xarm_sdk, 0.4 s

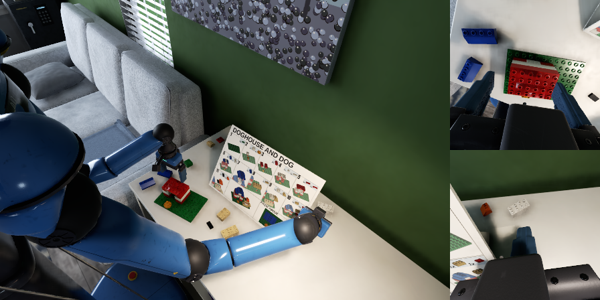R 696 -392 135, 76 8 -64, 11 -99 0, 0. L 417 126 113, 1 -1 -100, 32 -95 1, 94. Base. Camera 126 -548 978, 45 53 -72, 76 -65 0
right.set_servo_cartesian([696.3, -391.8, 135.1, 180.0, -50.0, 6.3])
right.set_gripper_position(0)
left.set_servo_cartesian([417.3, 126.3, 112.9, 179.4, -0.2, 18.5])
left.set_gripper_position(850)
base.move(0.0, 0.0, 0.0)

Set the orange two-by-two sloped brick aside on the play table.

right.set_servo_cartesian([697.0, -390.9, 134.3, 180.0, -50.1, 6.3])
right.set_gripper_position(13)
left.set_servo_cartesian([417.6, 138.3, 111.8, 180.2, 0.0, 19.0])
base.move(0.2, 0.1, 0.0)
